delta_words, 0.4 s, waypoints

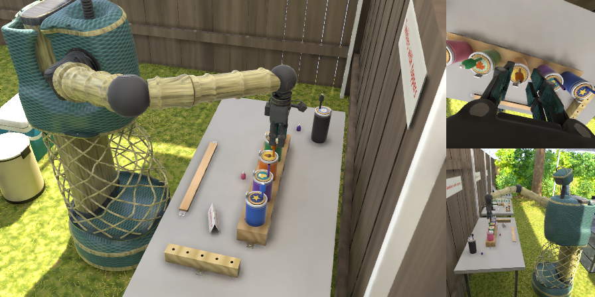R 184 903 1174, 1 100 0, -27 0 -96, 35. Base. Camera 1147, 0 63 78, 100 1 0

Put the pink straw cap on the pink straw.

R left 54 up 27 away 27 tipaway 0 B500500500
